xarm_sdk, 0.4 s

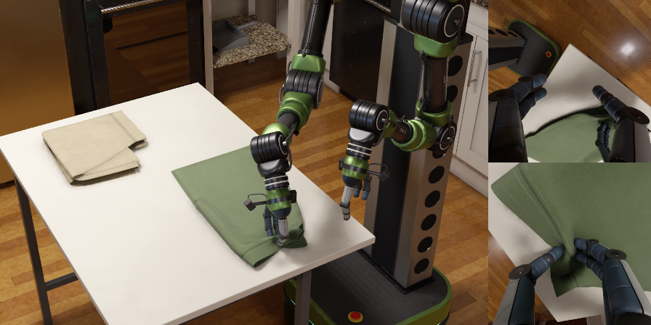R 528 237 21, 0 -1 -100, -20 -98 1, 17, tips 0 -19 146, 12 14 147, -12 15 147. L 339 299 93, -8 -5 -100, 86 50 -10, 70, tips 0 44 146, 12 -43 146, -12 -43 147. Base. Camera 1371 1534 1287, -41 -72 -56, -87 50 0
right.set_servo_cartesian([527.6, 237.1, 20.9, 179.3, -0.4, -11.3])
right.set_gripper_position(114)
right.move_thumb(0.0, -19.3, 146.2)
right.move_index(11.5, 14.4, 147.4)
right.move_middle(-11.5, 15.0, 147.1)
left.set_servo_cartesian([339.0, 299.0, 92.7, -174.5, -0.1, 120.4])
left.set_gripper_position(471)
left.move_thumb(0.0, 44.4, 145.5)
left.move_index(11.5, -42.5, 146.4)
left.move_middle(-11.5, -42.8, 146.7)
base.move(0.0, 0.0, 0.0)

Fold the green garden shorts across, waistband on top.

right.set_servo_cartesian([526.5, 233.9, 16.9, 179.0, -0.2, -11.3])
right.set_gripper_position(5)
right.move_thumb(0.0, -19.6, 145.9)
right.move_index(11.5, 11.0, 146.6)
right.move_middle(-11.5, 5.0, 146.0)
left.set_servo_cartesian([339.3, 299.1, 92.5, -174.5, -0.1, 120.4])
left.set_gripper_position(470)
left.move_thumb(0.0, 43.7, 145.5)
left.move_index(11.5, -42.8, 146.4)
left.move_middle(-11.5, -43.1, 146.7)
base.move(-0.1, -0.1, 0.0)
